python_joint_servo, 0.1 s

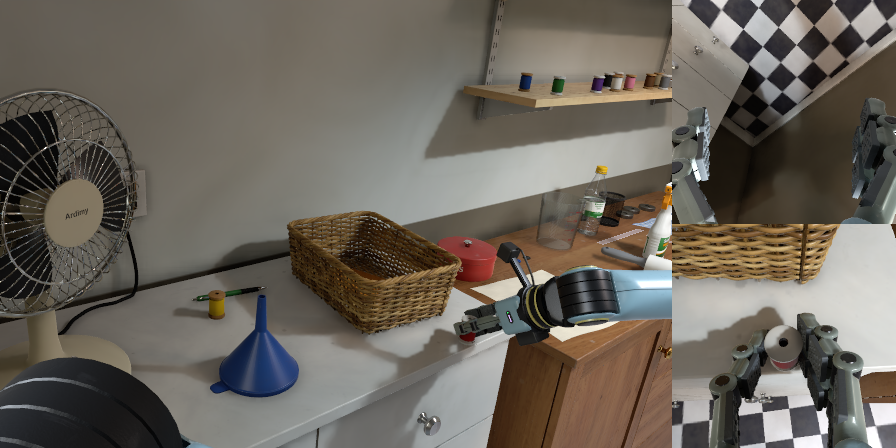R joints -25 38 124 -15 -73 -106, 363 -491 928, 55 -57 -61, -72 -69 0, 22. L joints 53 0 62 0 -115 0, 614 241 1026, 0 0 -100, 0 100 0, 104. Torso joints 536. Camera 520 370 1407, 8 -93 -35, -99 -12 8
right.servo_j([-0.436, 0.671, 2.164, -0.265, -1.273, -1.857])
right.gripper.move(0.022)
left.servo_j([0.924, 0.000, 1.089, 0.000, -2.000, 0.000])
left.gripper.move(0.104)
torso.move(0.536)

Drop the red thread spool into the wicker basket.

right.servo_j([-0.434, 0.676, 2.167, -0.260, -1.279, -1.857])
right.gripper.move(0.014)
